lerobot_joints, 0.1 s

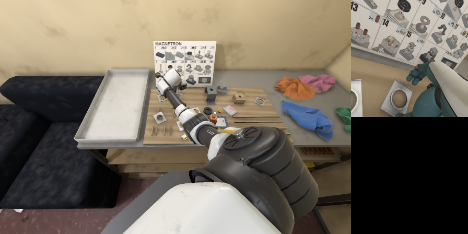R joints 33 20 59 -14 -72 58, 551 -503 54, 0 -1 -100, 44 -90 1, 64, tips 15 7 124, 23 86 125, 6 86 125, -10 40 66, -21 39 59. Torso joints 442. Base. Head -41 53. Camera 49 -53 677, 45 -39 -80, -65 -76 0
{"j1.pos": 32.5, "j2.pos": 20.4, "j3.pos": 59.4, "j4.pos": -14.1, "j5.pos": -71.6, "j6.pos": 57.9, "grip.pos": 67, "thumb_x.pos": 15.1, "thumb_y.pos": 7.2, "thumb_z.pos": 124.3, "index_x.pos": 23.3, "index_y.pos": 86.3, "index_z.pos": 125.0, "middle_x.pos": 6.2, "middle_y.pos": 86.5, "middle_z.pos": 125.2, "ring_x.pos": -9.8, "ring_y.pos": 39.8, "ring_z.pos": 65.8, "little_x.pos": -21.4, "little_y.pos": 38.7, "little_z.pos": 59.3, "t1.pos": 442.3, "forward.pos": 0.0, "left.pos": 0.0, "turn_left.pos": 0.0, "pan.pos": -40.7, "tilt.pos": 53.1}

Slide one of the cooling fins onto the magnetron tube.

{"j1.pos": 32.5, "j2.pos": 20.2, "j3.pos": 58.1, "j4.pos": -14.6, "j5.pos": -70.2, "j6.pos": 58.4, "grip.pos": 67, "thumb_x.pos": 15.3, "thumb_y.pos": 6.8, "thumb_z.pos": 124.2, "index_x.pos": 23.3, "index_y.pos": 86.5, "index_z.pos": 124.9, "middle_x.pos": 6.1, "middle_y.pos": 86.6, "middle_z.pos": 125.2, "ring_x.pos": -9.9, "ring_y.pos": 39.7, "ring_z.pos": 65.9, "little_x.pos": -20.8, "little_y.pos": 39.1, "little_z.pos": 59.3, "t1.pos": 442.3, "forward.pos": -0.1, "left.pos": -0.1, "turn_left.pos": 0.0, "pan.pos": -40.6, "tilt.pos": 53.1}
